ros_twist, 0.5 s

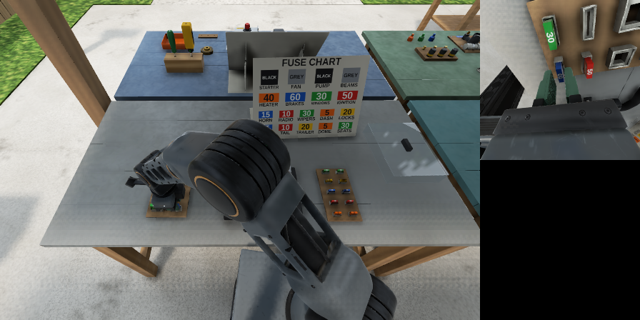R 290 423 57, 1 1 -100, 99 14 1, 19. Base. Head 8 54. Camera 12 176 703, 58 8 -81, 14 -99 0

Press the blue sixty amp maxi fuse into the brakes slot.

twist: {linear: {x: 0.001, y: 0.000, z: -0.030}, angular: {x: 0.00, y: 0.00, z: 0.00}}
gripper: {position: 0.019}
cmd_vel: {linear: {x: 0.000, y: 0.000}, angular: {z: 0.000}}
head: {pan: 0.00, tilt: 0.00}
